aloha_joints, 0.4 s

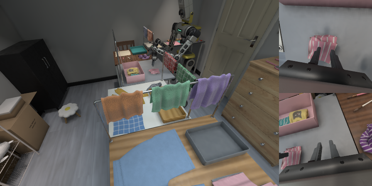R joints 7 5 -18 121 -6 -88 18, 464 -153 939, 64 0 -77, 0 -100 0, 25. L joints 30 -1 -31 86 6 -107 22, 474 76 874, 15 9 -98, -14 -98 -11, 32. Torso joints 486. Base. Camera 901 1453 1583, -12 -76 -64, -98 21 -6
[0.517, -0.015, -0.545, 1.508, 0.102, -1.871, 0.386, 0.29, 0.113, 0.091, -0.313, 2.120, -0.099, -1.535, 0.320, 0.23, 0.486, 0.000, 0.000, 0.000]

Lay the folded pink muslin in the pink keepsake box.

[0.468, -0.039, -0.601, 1.492, 0.061, -1.828, 0.419, 0.29, 0.113, 0.091, -0.313, 2.119, -0.098, -1.535, 0.320, 0.23, 0.486, 0.000, 0.000, 0.000]
